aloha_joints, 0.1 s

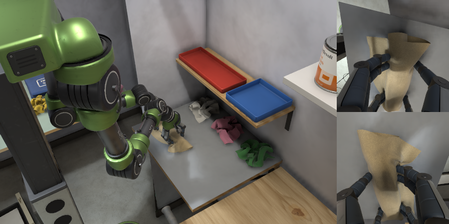R joints -45 6 83 -29 -60 -130, 450 76 920, 0 0 -100, -100 -6 0, 50, tips 0 -54 145, 12 13 147, -12 13 146. L joints -5 -14 103 -9 -50 -165, 439 202 921, 0 0 -100, 99 10 0, 50, tips 0 54 145, 12 -13 147, -12 -14 147. Torso joints 816. Base. Camera -50 -884 1997, 35 68 -64, 86 -50 -7
[-0.092, -0.241, 1.804, -0.160, -0.880, -2.888, 0.40, 0.000, 0.054, 0.145, 0.012, -0.013, 0.147, -0.012, -0.014, 0.147, -0.777, 0.103, 1.448, -0.514, -1.046, -2.274, 0.39, 0.000, -0.054, 0.145, 0.012, 0.013, 0.147, -0.012, 0.013, 0.146, 0.816, 0.000, 0.000, 0.000]

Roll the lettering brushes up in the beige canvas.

[-0.093, -0.241, 1.817, -0.159, -0.893, -2.890, 0.20, 0.000, 0.042, 0.146, 0.012, -0.005, 0.144, -0.012, -0.005, 0.144, -0.777, 0.102, 1.462, -0.509, -1.060, -2.282, 0.21, 0.000, -0.045, 0.146, 0.012, 0.007, 0.145, -0.012, 0.007, 0.145, 0.816, 0.000, 0.000, 0.000]
